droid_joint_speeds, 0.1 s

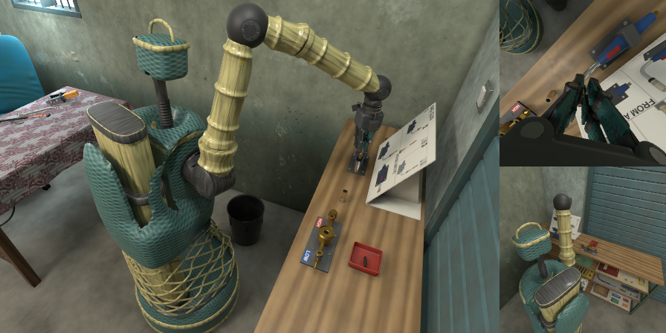R joints 170 4 -36 110 4 -60 -89, 532 -544 178, 1 1 -100, 77 -63 0, 8. Torso joints 416. Base. Camera -457 -903 856, 56 53 -63, 69 -72 0

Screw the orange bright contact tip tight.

[-0.12, -0.14, -0.13, -0.02, 0.23, -0.02, 0.47, 1.00, 0.000, 0.000, 0.000, 0.00]
